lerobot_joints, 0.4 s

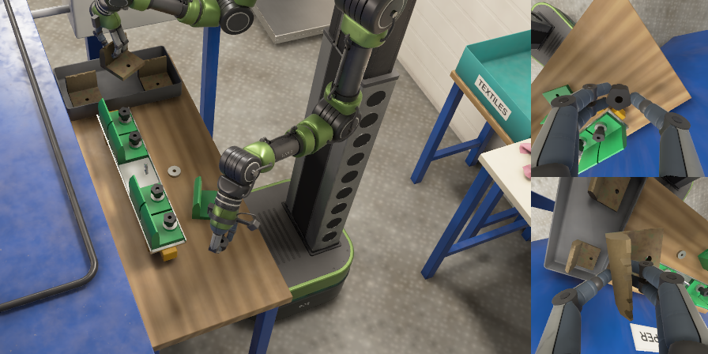R joints 6 11 106 -26 -96 -134, 532 -298 1088, -6 11 -99, -51 85 13, 16, tips 0 -17 144, 12 16 146, -12 16 147. L joints 18 -5 112 -16 -70 -156, 461 378 1019, 0 0 -100, 74 67 0, 25, tips 0 22 145, 12 -19 146, -12 -21 146. Torso joints 816. Base. Camera 872 1172 2438, -33 -52 -79, -91 41 11
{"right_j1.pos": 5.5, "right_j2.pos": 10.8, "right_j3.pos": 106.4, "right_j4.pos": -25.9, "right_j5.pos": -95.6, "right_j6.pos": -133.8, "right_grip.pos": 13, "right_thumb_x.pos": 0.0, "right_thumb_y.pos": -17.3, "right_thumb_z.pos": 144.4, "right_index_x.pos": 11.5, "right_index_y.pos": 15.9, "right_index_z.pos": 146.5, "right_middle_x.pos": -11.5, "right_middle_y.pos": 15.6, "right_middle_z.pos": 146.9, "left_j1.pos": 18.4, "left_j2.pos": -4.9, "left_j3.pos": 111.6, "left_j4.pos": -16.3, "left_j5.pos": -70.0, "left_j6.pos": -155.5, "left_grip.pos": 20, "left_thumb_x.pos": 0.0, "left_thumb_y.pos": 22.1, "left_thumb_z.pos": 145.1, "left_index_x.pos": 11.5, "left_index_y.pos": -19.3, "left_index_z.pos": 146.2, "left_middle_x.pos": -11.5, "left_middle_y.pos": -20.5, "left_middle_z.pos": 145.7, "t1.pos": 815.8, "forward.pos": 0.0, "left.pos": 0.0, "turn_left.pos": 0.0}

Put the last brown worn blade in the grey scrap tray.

{"right_j1.pos": 15.8, "right_j2.pos": 9.0, "right_j3.pos": 95.4, "right_j4.pos": -27.9, "right_j5.pos": -86.4, "right_j6.pos": -123.8, "right_grip.pos": 1, "right_thumb_x.pos": 0.0, "right_thumb_y.pos": 4.1, "right_thumb_z.pos": 134.9, "right_index_x.pos": 11.5, "right_index_y.pos": -3.1, "right_index_z.pos": 138.5, "right_middle_x.pos": -11.5, "right_middle_y.pos": -4.7, "right_middle_z.pos": 138.7, "left_j1.pos": 18.4, "left_j2.pos": -4.9, "left_j3.pos": 111.5, "left_j4.pos": -16.4, "left_j5.pos": -70.0, "left_j6.pos": -155.5, "left_grip.pos": 8, "left_thumb_x.pos": 0.0, "left_thumb_y.pos": 1.3, "left_thumb_z.pos": 137.5, "left_index_x.pos": 11.5, "left_index_y.pos": 0.3, "left_index_z.pos": 138.3, "left_middle_x.pos": -11.5, "left_middle_y.pos": -2.3, "left_middle_z.pos": 138.8, "t1.pos": 815.9, "forward.pos": 0.0, "left.pos": 0.0, "turn_left.pos": 0.0}
